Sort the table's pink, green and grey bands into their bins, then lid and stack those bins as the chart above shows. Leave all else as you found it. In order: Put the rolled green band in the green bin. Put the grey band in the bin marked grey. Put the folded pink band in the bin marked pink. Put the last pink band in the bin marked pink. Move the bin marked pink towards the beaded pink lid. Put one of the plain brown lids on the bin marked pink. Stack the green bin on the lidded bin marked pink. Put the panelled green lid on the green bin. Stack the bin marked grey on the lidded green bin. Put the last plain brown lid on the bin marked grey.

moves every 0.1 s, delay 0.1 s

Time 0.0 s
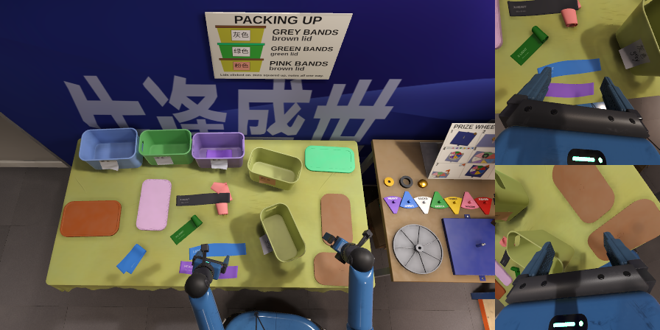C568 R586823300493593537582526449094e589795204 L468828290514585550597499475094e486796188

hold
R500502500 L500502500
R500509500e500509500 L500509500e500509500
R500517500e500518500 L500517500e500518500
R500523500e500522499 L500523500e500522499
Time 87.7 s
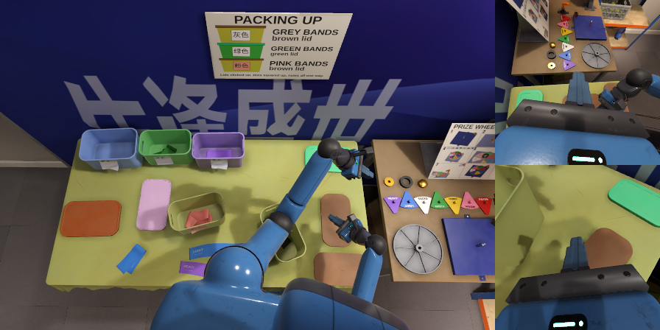C568 R590845331452563560573491568000e591815221 L611784353576562481474501403000e528793311

R538516503498517501500 L480547487500512501500
R538516503497517501500 L480547486500512501500
R538516504497518502500 L480547486500512501500
R538516503497518502500 L480547487500512501500
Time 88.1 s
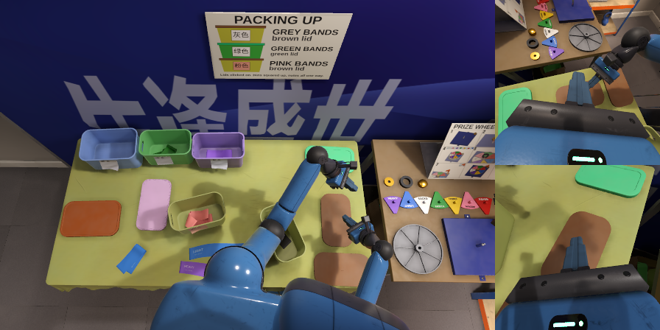C568 R607852332467565569588495547000e591815220 L603805347570563467457501410000e521799305

R536515502497517501500 L480547488500512500500
R530513502498514501500 L480547487500512500500
R522510501499510501500 L479547487500512501500
R512505501499505500500 L479547487500512501500
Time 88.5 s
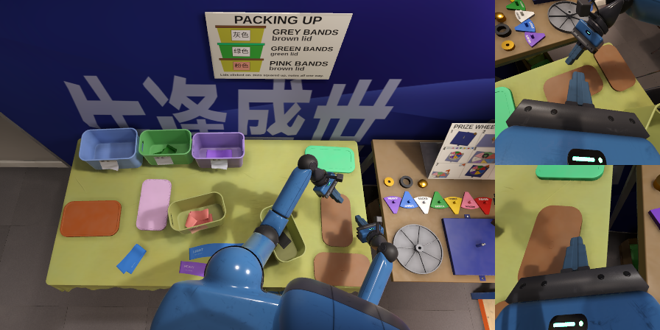C568 R622858333483567573597500524000e593815222 L594826342563563455441501419000e516803301

L479547487500512501500
L480546488501512501500
L481545489501512500500
R500500499 L483537490501510500500
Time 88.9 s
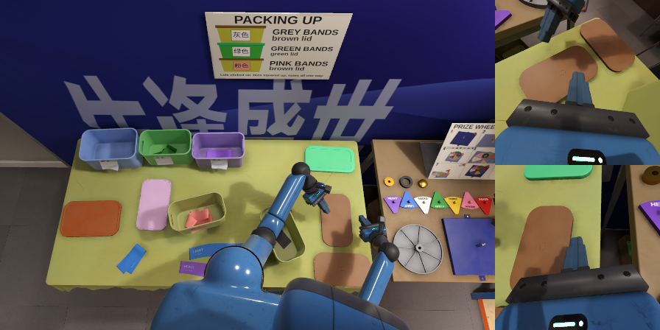C568 R626860334486567573598500519000e593815222 L585847336553564444427500432000e514804300

L487527493500507501500
L493515496
hold
L500500500501500500500
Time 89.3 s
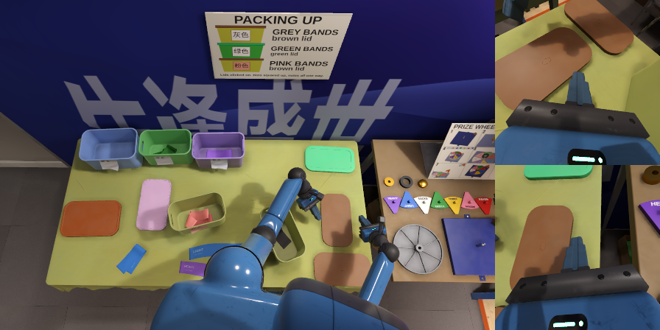C568 R626860334486567573598500519000e593815222 L579860333546564439420500440000e514804301

hold
hold
hold
R500500500500501500500 L501500500
hold
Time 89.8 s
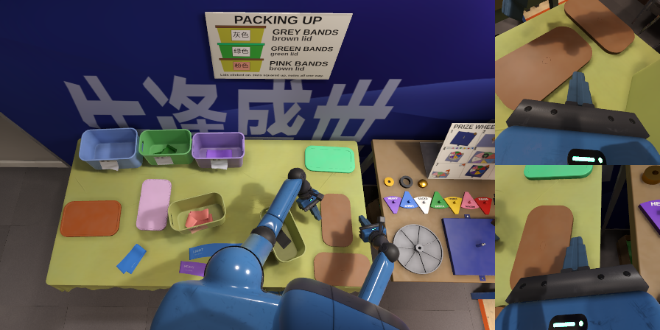C568 R626860334486567573598500519000e593815222 L579860333546564439420500440000e514804301

hold
R501499500
hold
hold
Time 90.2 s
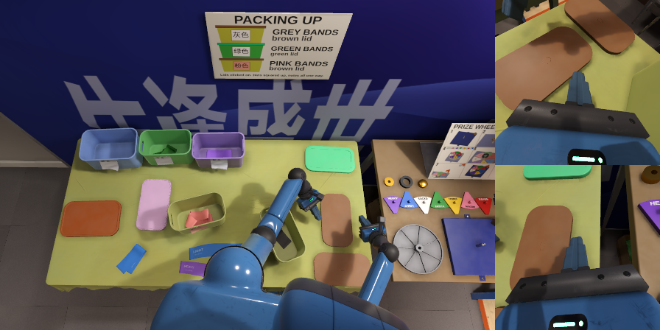C568 R626860334486567573598500519000e593815222 L579860333546564439420500440000e514804301

R496512502500499500500 L502512502
R492523504 L504524503
R491524504500499500500 L506524502
R492519502 L507518501500499500500
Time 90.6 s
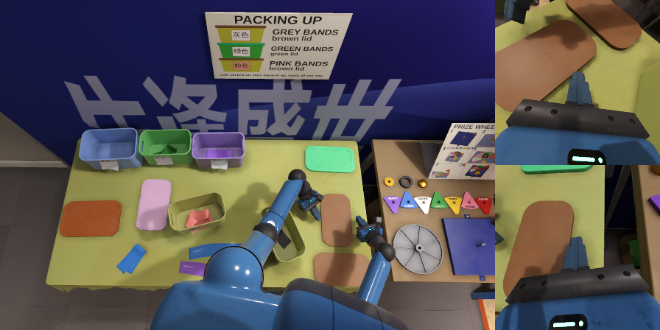C568 R624866335486567573598500520000e593815223 L580867334546564439420500440000e516802304

R491511500 L508510501
R490503499 L509503500
R493500499
L504499499
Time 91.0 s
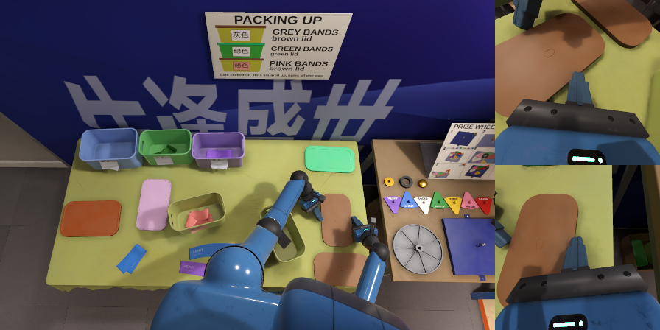C568 R621870335486567573598499520000e593815223 L583870334546564439420500439000e519799308

hold
R496500500
R496498500 L504497500
R496489500 L504488500
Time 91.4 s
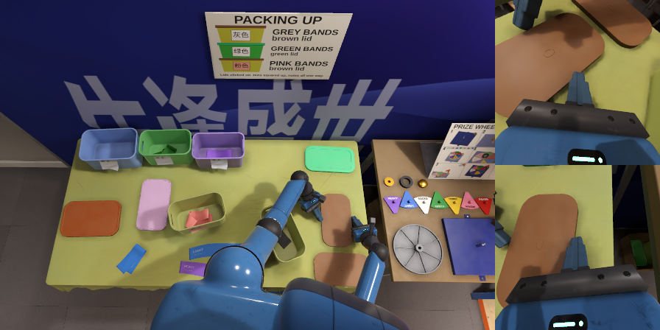C568 R621870335487567573598499519000e593815223 L583870334546565439420499439000e519799308

R496478500500498501500 L504476499500498499500
R497466504500493501500 L506465497500494499500
R498459508500488502500 L508458495500489499500
R499454512499484502500 L509453493500485499500
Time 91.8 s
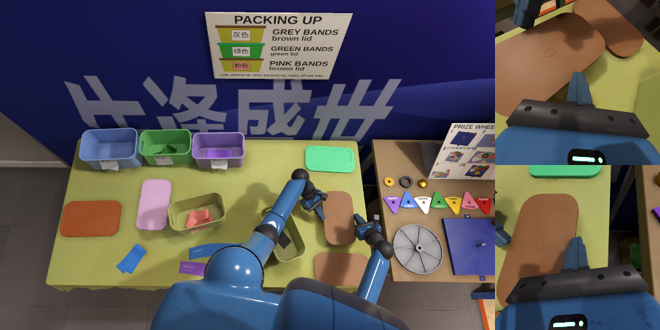C568 R621861336484567572597498523000e593815223 L584862334548565441423499437000e516803302

R498451514499482501500 L510449492500483498500
R497450514500481501500 L511448492500482498500
R494453513500480501500 L509451492500482499500
R488458512499480501500 L505456491500482499500
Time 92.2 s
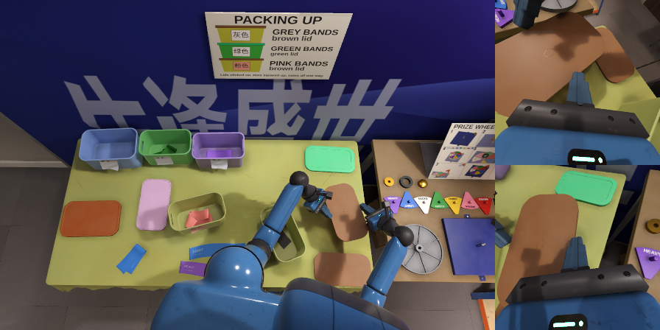C568 R622841342468567567589499545000e601812235 L586841331560565454440499420000e509809290

R482465510499480501500 L500463491500481498500
R474473507499480501500 L493471490500481498500
R467481505499480501500 L487479489500481499500
R459490503499480501500 L480488488500481499500
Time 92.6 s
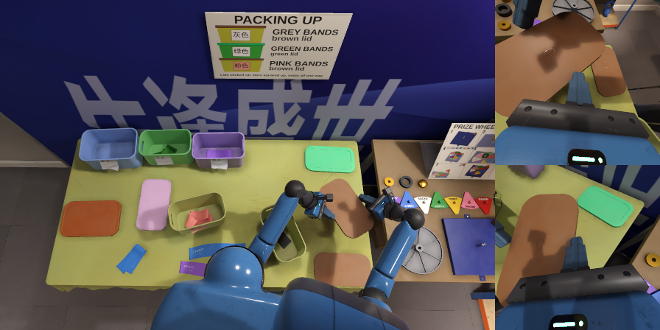C568 R615824347449568553571499571000e607807248 L584825326571565475467499405000e503813279

R452498501499480501500 L474496488501481499500
R447506499499481501500 L469504488501481499500
R445511497499482501500 L467508488500482499500
R452510496499484501500 L472508490501485499500
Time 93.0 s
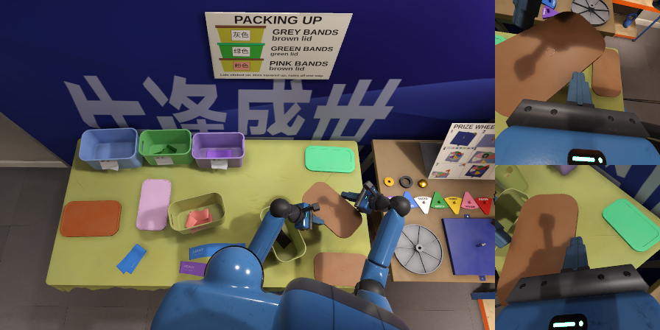C568 R595825349436568537549499587000e605805255 L572825320576565495494499400000e491815261

R464508495499488501500 L479507494501489499500
R479505496499493501500 L489504498501494499500
hold
R497501497
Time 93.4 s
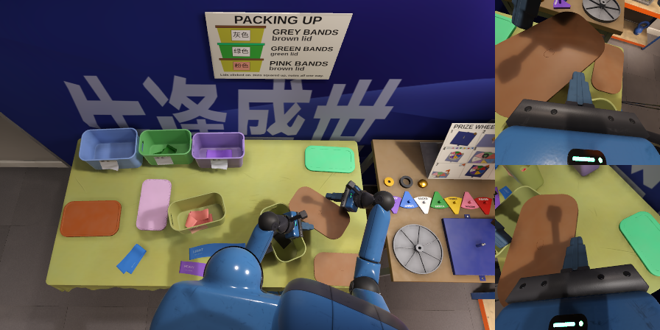C568 R583827348432568528537499593000e601804257 L564828317576565505507499400000e484813247

hold
L501498502
hold
B500500501
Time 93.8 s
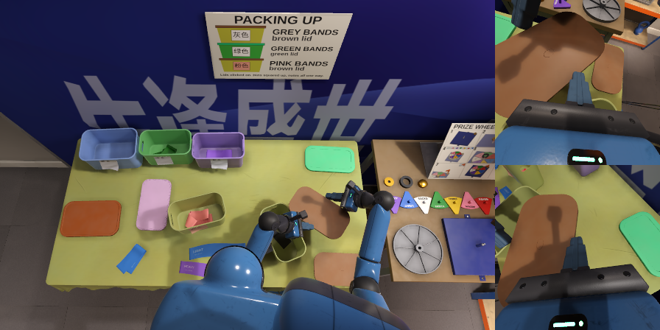C568 R583827349432568528537499593000e601804257 L564828317576565505507499400000e484813246

B500500503
B500500506
B500500508
B500500510
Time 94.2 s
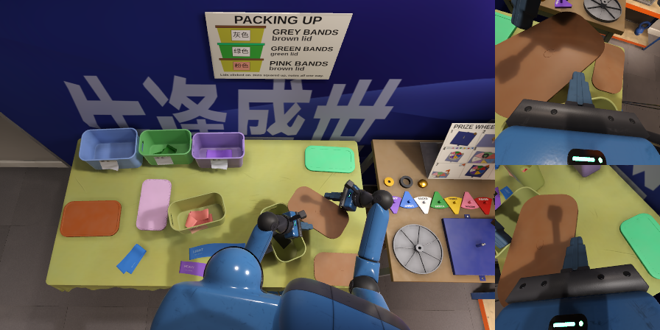C568 R581827349432568527536499593000e601804258 L563828317576565506508499400000e483813246

B500500512
B500500514
B500500515
B500501516
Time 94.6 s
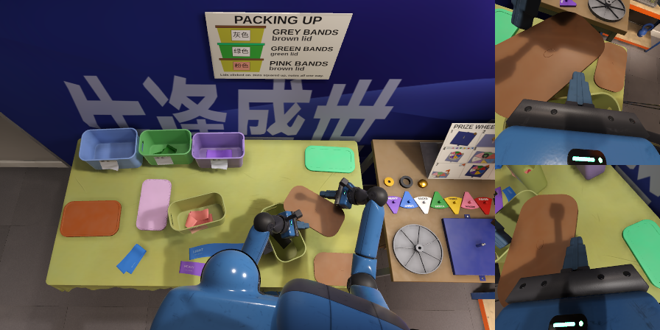C568 R576827351431568525533499595000e599804260 L559828318575565509512499401000e482813244

B500501516
B500500516
B500500516
B500500516
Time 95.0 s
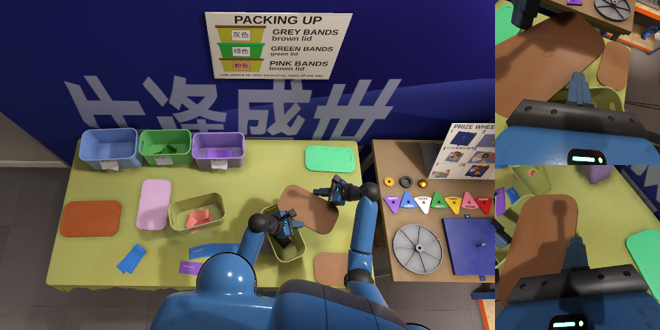C568 R569827353429568521528499596000e597804263 L554828320575565512517499401000e481813242

B500501515
B500500514
B500500512
B500500510
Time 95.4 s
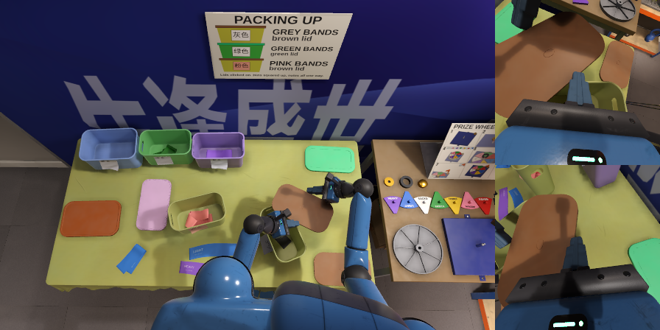C568 R564827355429568518524499597000e595804266 L550828320574565515521499402000e480813239

B500501508
B500500506
hold
B500500501
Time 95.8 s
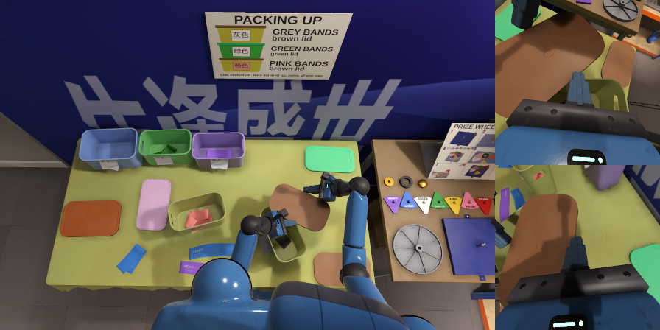C568 R560827355428568516521499598000e594804268 L547828321574565517524499403000e480813238

B500500502
B500500504
B500500507
B500501509
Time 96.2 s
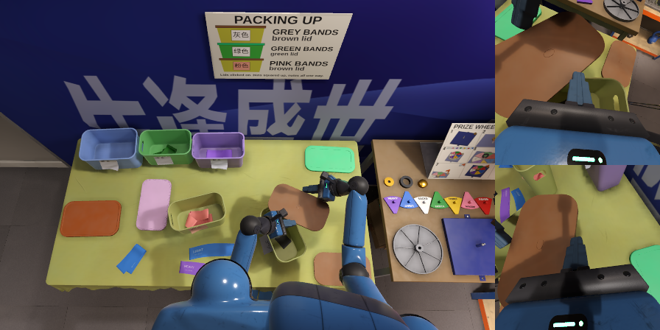C568 R559827356428568516520499598000e593804269 L546828321574565518524499403000e480813238

B500501511
B500500513
B500500514
B500500515
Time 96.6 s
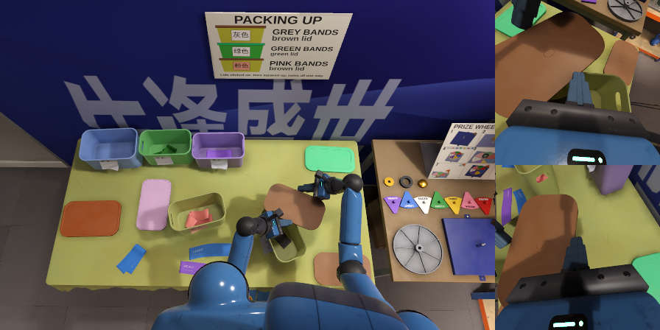C568 R554827357428568513517499599000e592804271 L542828322573565521528499404000e479813236

B500500516
B500500517
B501501517
B501501516
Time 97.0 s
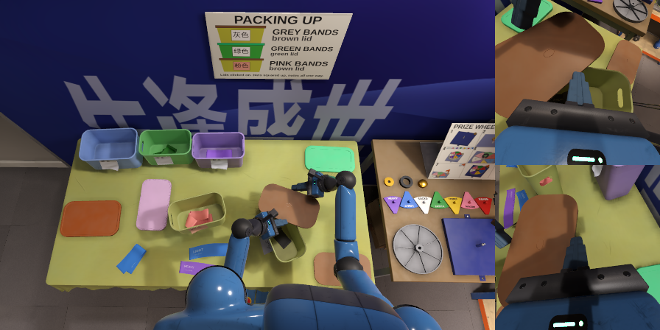C568 R547827358427568510512499599000e589804274 L537828322572565524533499405000e478813234

B500500515
B499500514
B500500513
B500501511
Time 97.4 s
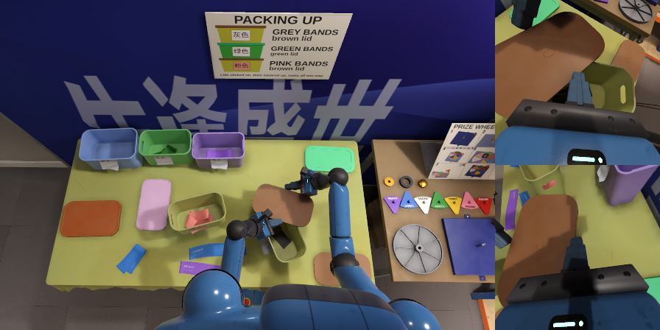C568 R541827358427568506507499600000e586804276 L532828322571565527537499407000e477813231

B500500509
B500500507
B500500505
hold
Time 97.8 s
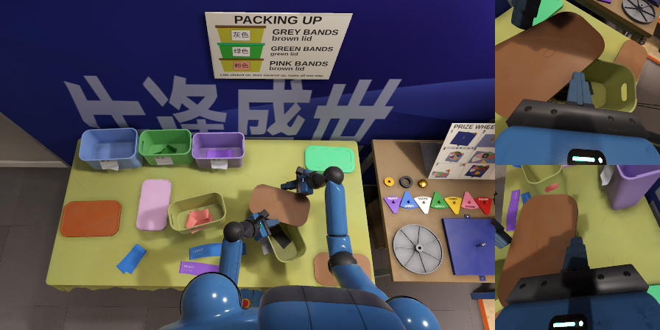C568 R537827359426568504505499600000e585804278 L529828322570565529539499408000e477813230

B500500501
B500500503
B500500506
B500500508
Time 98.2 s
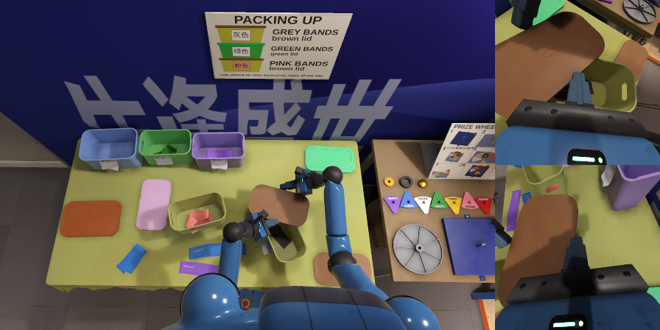C568 R536827359426568504504499600000e584804278 L529828322570565530540499408000e477813229

B500500510
B500501512
B500501513
B500500514
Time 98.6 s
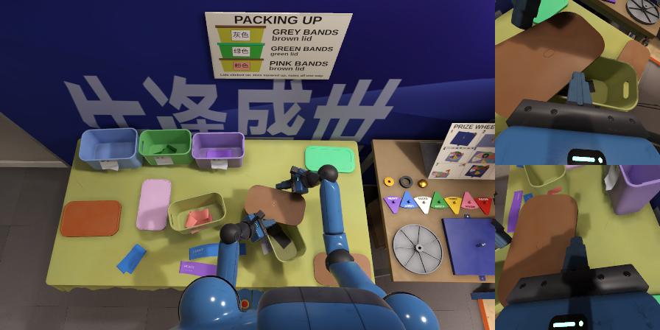C568 R532827359426568502501499600000e582804280 L526828322569565532543499410000e477813228

B500500516
B500500517
B500500517
B500500516
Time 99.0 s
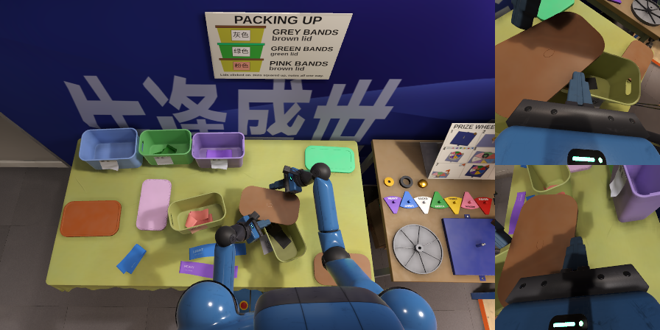C568 R524827359426568498496499600000e579804282 L520828322567565536547499412000e476813225

B500501516
B500501515
B500500514
B500500512
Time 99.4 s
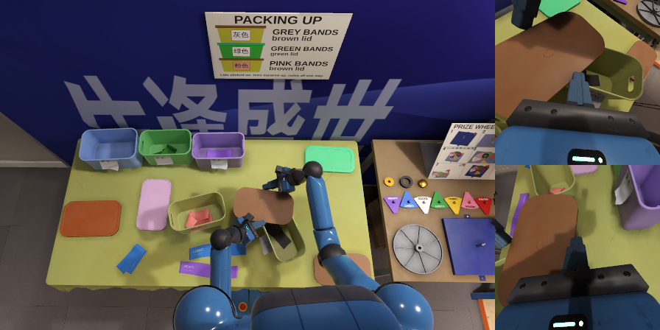C568 R518827358427568494491499600000e576804285 L515828321565565539552499414000e476813222

B500500510
B501500508
B501500506
B500500504
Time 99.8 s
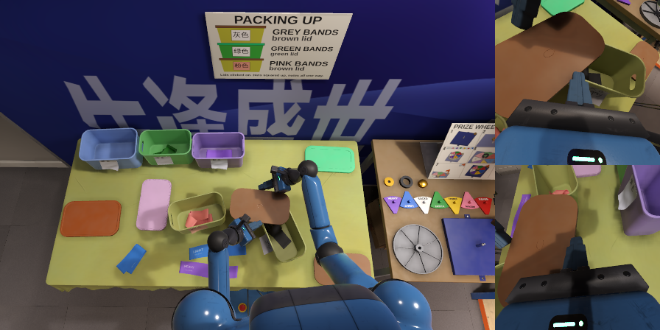C568 R514827358427568492488499599000e574804286 L513828321564565540554499416000e476813221

hold
B500500501
B500501503
B500501507
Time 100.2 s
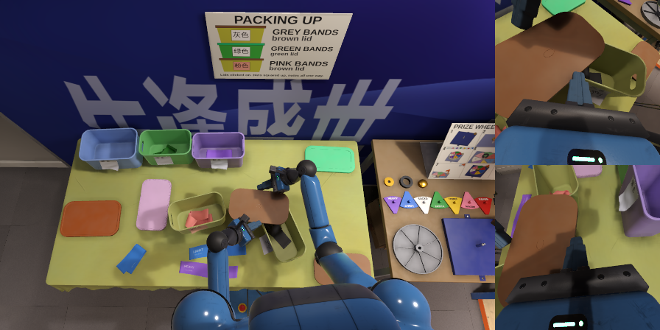C568 R513827358427568492487499599000e573804287 L512828321564565541555499416000e476813220

B500500509
B500500511
B500500513
B500500514
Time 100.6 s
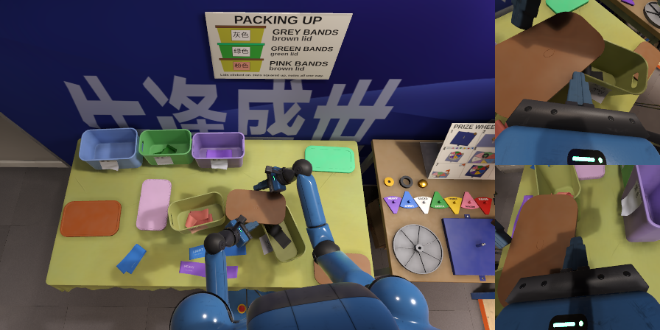C568 R508827357427568489484499599000e571804288 L508828320563565543557499418000e476813219

B500500515
B500501516
B500501517
B500500516
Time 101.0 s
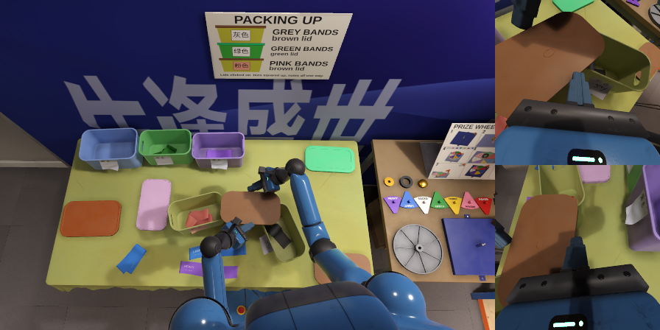C568 R503827356428568486480499598000e568804290 L504828319561565545560499420000e476813216

B500500516
B500500515
B500501515
B500500513
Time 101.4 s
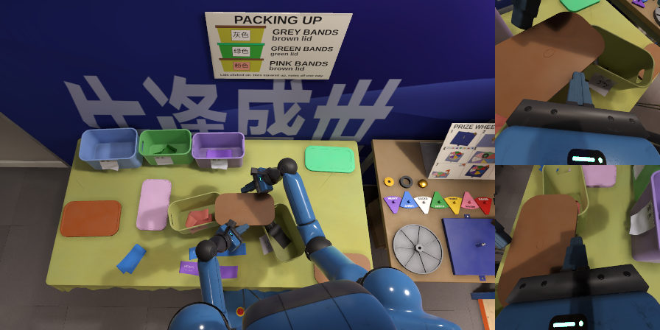C568 R495827354428568482475499597000e565804291 L499828318558565549565499424000e476813214

B500500511
B500500509
B500501507
B500500505
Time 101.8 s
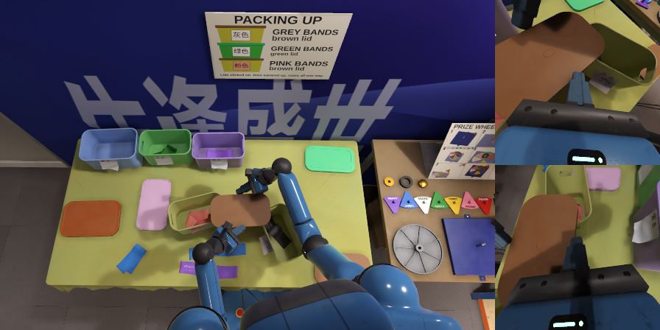C568 R491827353429568480472499596000e562804292 L495828316557565551567499426000e476813212

hold
B500500501
B500500502
B500500505
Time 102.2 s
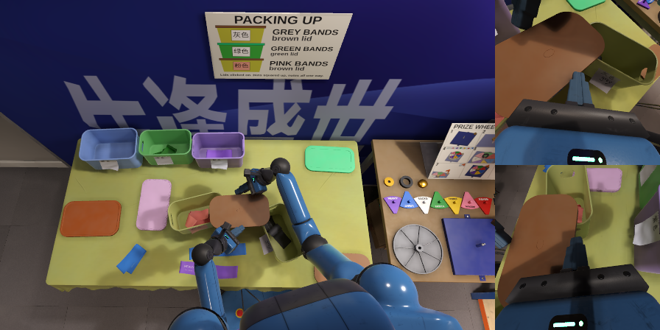C568 R490827353429568479471499596000e561804293 L495828316556565551568499426000e476813211

B500500508
B500501510
B500501512
B500500514
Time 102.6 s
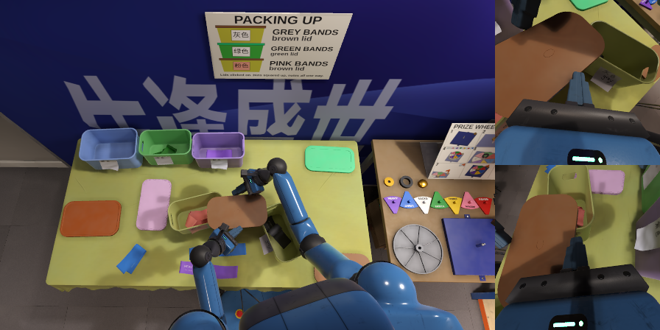C568 R487827352430568478469499595000e560804293 L493828315555565552569499428000e476813210

B500500515
B500500516
B500500516
B500500516
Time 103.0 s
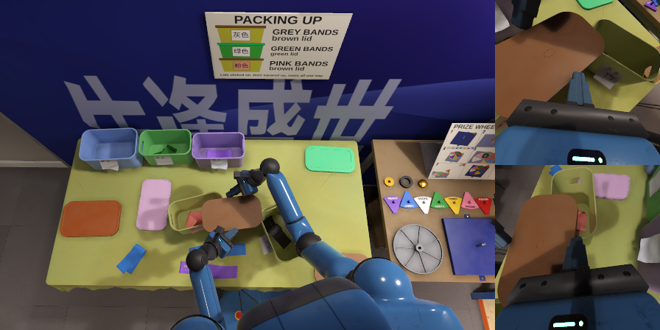C568 R481827350431568475465499594000e556804295 L488828314553565555572499431000e477813208

B500501516
B500501516
B500500516
B500500514
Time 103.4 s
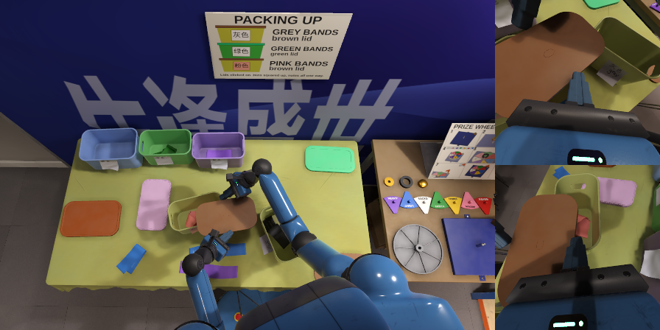C568 R474827347432568471460499592000e552804296 L484828311550565557576499435000e477813205

B500500512
B500501510
B500500509
B500500506
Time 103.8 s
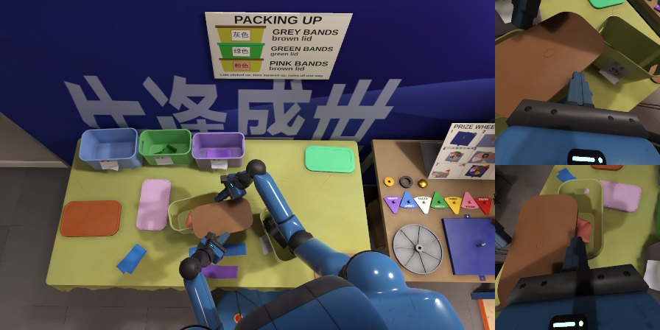C568 R469827345433568469457499590000e549804297 L480828309548565559578499438000e478813203

B500500504
hold
B500500503
B500500507
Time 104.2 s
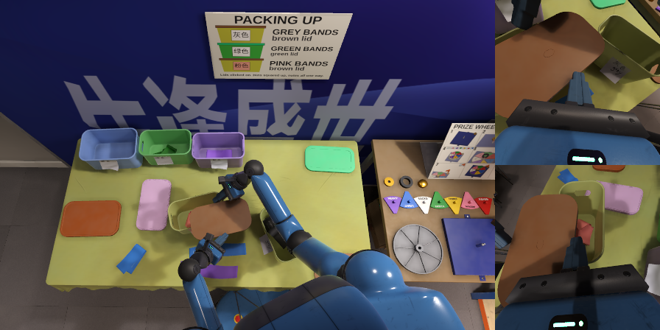C568 R468827344434568468455499590000e548804297 L479828309547565560579499439000e478813202

B500500512
B500500513
B500501511
B500501507
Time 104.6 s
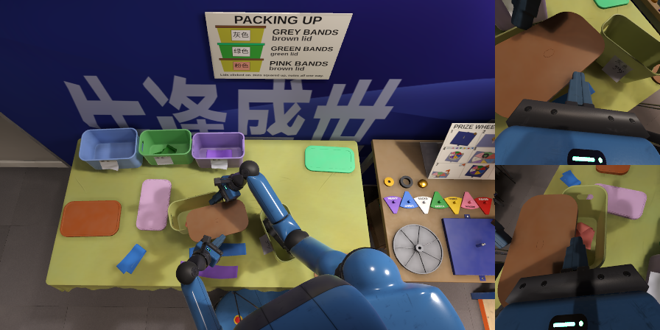C568 R464827342435568466453499588000e546804297 L476828307545565561581499441000e479813201

hold
hold
hold
R492500507498499501500 L489498514501499502500
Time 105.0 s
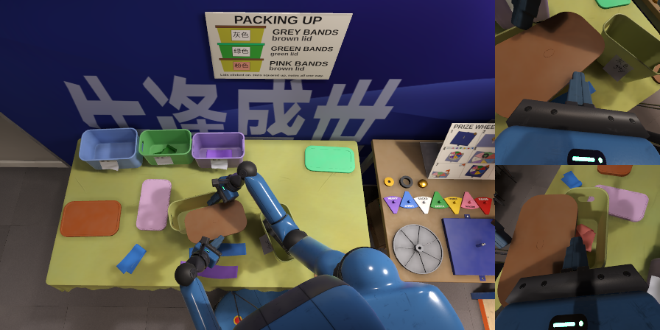C568 R462827341435568465452499588000e545804298 L475828306544565562582499442000e479813200

R481500519498500503500 L477498525500500503500
R472500529498500504500 L468498535500501505500
R468502532497500505500 L464500539500500506500
R475506520497500507500 L471505527499500508500
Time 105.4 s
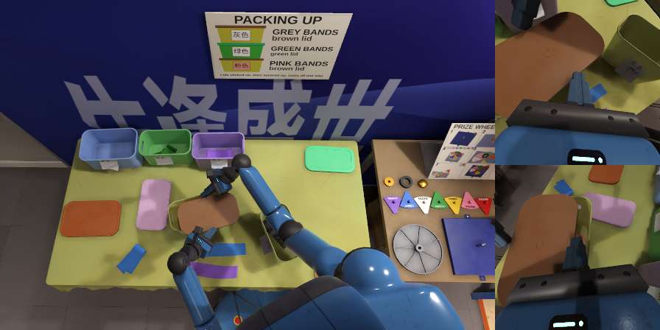C568 R453827352431564465453497588000e540799305 L465828317542568560581503441000e474815211

R485510504497500507500 L481509511499500508500
R489509495498499505500 L487507501501499506500
R489505492 L487503498
R489503492499499500500 L487501499
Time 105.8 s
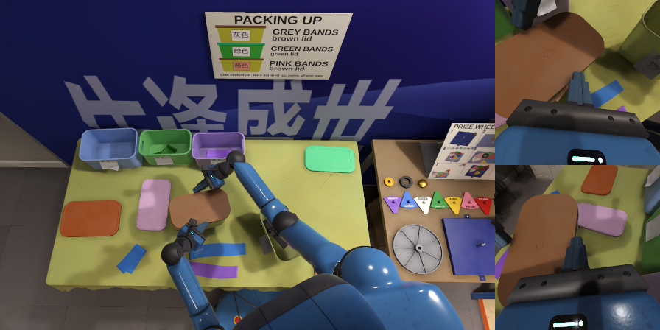C568 R445831356426556464454495588000e535792311 L457831320536573558580508440000e470815219

R489503493499499499500 L487500501501499500500
R492505495500499496500 L490502502502499497500
R496508495500499493500 L494505502503499494500
R498509494501499492500 L496506501503499493500
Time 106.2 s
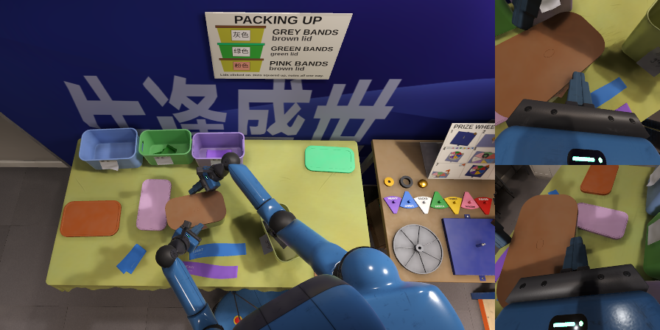C568 R441832355428559465454496589000e532790312 L453833320538571559580506441000e470815219

R500509494501499492500 L497506501503499492500
R502508496500499494500 L500505503503499494500
R504507497499498496500 L502504504
R503504496499498498500
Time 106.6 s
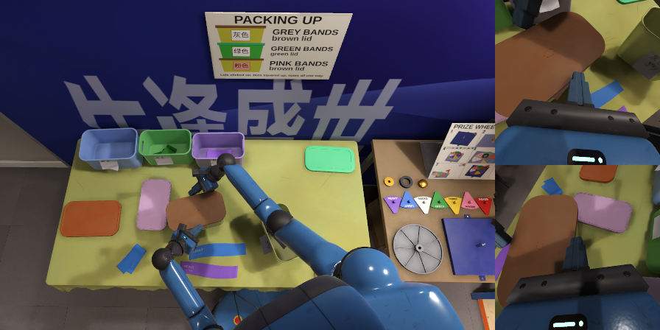C568 R441836355433567466454499589000e530789312 L453836319545565561581499441000e470815219

L501501503501500500500
R502502496
hold
R502503496
R501506495 L501504503
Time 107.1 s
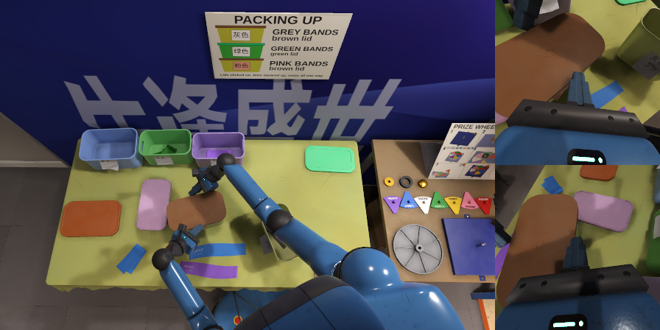C568 R441836355434567466453499588000e529788312 L453836319545565561581500441000e470815219

R501509495 L501506504
R500512494 L502508503
R500514495 L501509504
R500516494 L502510504
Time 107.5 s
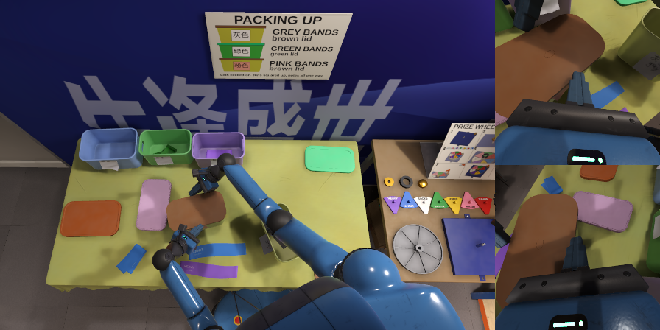C568 R441836355433567466454498589000e529788313 L453836320545564562581501441000e470815219

R500517494 L502511504
hold
hold
hold
